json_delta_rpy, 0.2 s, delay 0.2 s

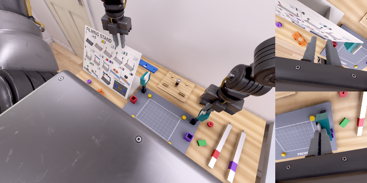R 428 -88 176, 0 0 -100, -1 -100 0, 3. L 437 389 278, 1 0 -100, 29 -96 0, 22. Base. Camera 105 40 633, 41 30 -86, 59 -81 0

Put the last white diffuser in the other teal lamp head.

{"right": {"grip": 0.20}}
